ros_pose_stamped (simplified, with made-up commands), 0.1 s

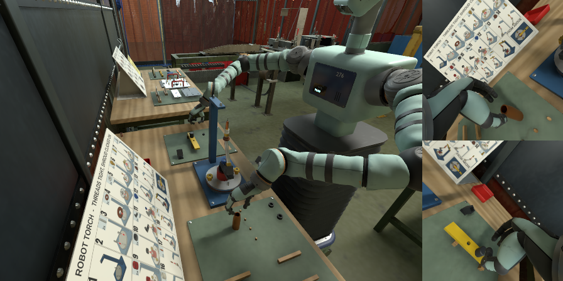R 548 -336 120, -1 0 -100, 100 -1 -1, 9, tips 14 24 90, 15 55 92, 6 36 62. L 559 216 101, 0 0 -100, -100 -2 0, 35, tips 13 -16 105, 20 -63 105, 5 -63 105. Base. Camera 781 569 624, -28 -79 -55, -95 32 1
right_pose: {position: {x: 0.5477, y: -0.3363, z: 0.1197}, orientation: {x: -0.710, y: -0.704, z: 0.003, w: 0.002}}
right_gripper: {position: 0.0086}
right_thumb: {thumb_x: 0.0144, thumb_y: 0.0242, thumb_z: 0.0901}
right_index: {index_x: 0.0146, index_y: 0.0546, index_z: 0.0915}
right_middle: {middle_x: 0.0056, middle_y: 0.0362, middle_z: 0.0619}
left_pose: {position: {x: 0.5593, y: 0.2158, z: 0.1008}, orientation: {x: 0.713, y: -0.701, z: 0.000, w: 0.001}}
left_gripper: {position: 0.0347}
left_thumb: {thumb_x: 0.0128, thumb_y: -0.0156, thumb_z: 0.1047}
left_index: {index_x: 0.0198, index_y: -0.0629, index_z: 0.1051}
left_middle: {middle_x: 0.0053, middle_y: -0.0629, middle_z: 0.1050}
base: {forward: 0.0000, left: 0.0000, turn_left: 0.000}

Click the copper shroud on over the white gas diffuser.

right_pose: {position: {x: 0.5656, y: -0.3530, z: 0.1008}, orientation: {x: -0.704, y: -0.710, z: 0.000, w: 0.000}}
right_gripper: {position: 0.0091}
right_thumb: {thumb_x: 0.0144, thumb_y: 0.0237, thumb_z: 0.0901}
right_index: {index_x: 0.0148, index_y: 0.0549, index_z: 0.0912}
right_middle: {middle_x: 0.0056, middle_y: 0.0365, middle_z: 0.0616}
left_thumb: {thumb_x: 0.0129, thumb_y: -0.0151, thumb_z: 0.1049}
left_index: {index_x: 0.0198, index_y: -0.0631, index_z: 0.1050}
left_middle: {middle_x: 0.0053, middle_y: -0.0630, middle_z: 0.1051}
base: {forward: 0.0000, left: 0.0001, turn_left: 0.000}
